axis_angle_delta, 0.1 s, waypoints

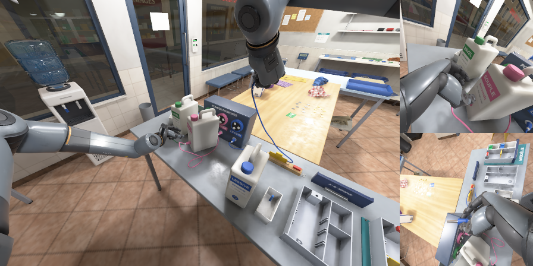R 594 -170 1347, 86 -1 -50, -38 -66 -65, 2, tips 18 33 124, 24 58 125, 6 45 63, -14 43 56. L 684 136 1016, 45 -74 -51, -83 -56 8, 34, tips 18 -21 124, 26 -72 124, 6 -72 124, -13 -40 66. Base. Camera 136 4 1476, 77 3 -63, 4 -100 0

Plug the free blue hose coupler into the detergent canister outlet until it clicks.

right position: 1.0 -3.8 7.0; rotation: 0.05 -0.80 0.60 8.2; gripper: 0.0; thumb: 0.2 1.3 -0.5; index: -0.1 -1.3 -0.5; middle: 0.0 0.0 0.0; ring: 0.0 0.0 0.0
left position: -0.1 0.0 0.0; rotation: 0.42 0.35 0.84 0.2; gripper: 3.5; thumb: 0.0 0.0 0.0; index: 0.0 -0.1 0.0; middle: 0.0 0.0 0.0; ring: 0.0 -0.1 0.1
base: 0.0 0.0 0.0
